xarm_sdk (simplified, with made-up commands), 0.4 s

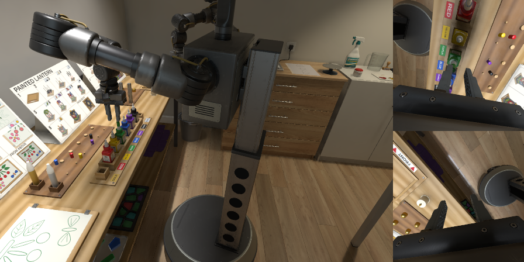R 415 -444 174, 0 0 -100, -98 18 0, 50. L 441 172 157, 1 0 -100, 97 26 1, 25. Base. Camera -164 882 668, 26 -80 -54, -94 -34 5
right.set_servo_cartesian([415.5, -444.0, 174.1, -179.9, -0.1, -100.4])
right.set_gripper_position(390)
left.set_servo_cartesian([440.7, 172.1, 157.4, 179.5, 0.0, 105.1])
left.set_gripper_position(196)
base.move(0.0, 0.0, 0.0)

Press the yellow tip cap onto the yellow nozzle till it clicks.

right.set_servo_cartesian([415.9, -443.2, 174.2, -179.9, -0.2, -100.4])
left.set_servo_cartesian([505.6, 250.7, 110.4, 179.6, 0.1, 105.2])
